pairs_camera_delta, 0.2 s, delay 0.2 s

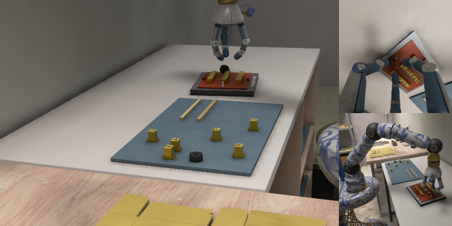R 171 -171 1557, 3 95 31, 12 30 -95, 35, tips 0 -26 146, 23 13 145, -22 13 146. Base. Camera 395, -3 -95 -31

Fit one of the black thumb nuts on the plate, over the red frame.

position x=-7 y=+1 z=+3 rotation rx=+0.4 ry=+21.3 rz=+7.2 grip=+3 thumb thumb_x=+0 thumb_y=-1 thumb_z=+1 index index_x=+1 index_y=+1 index_z=+1 middle middle_x=-1 middle_y=+1 middle_z=+1 | base forward=+0 left=+0 turn_left=+0.0
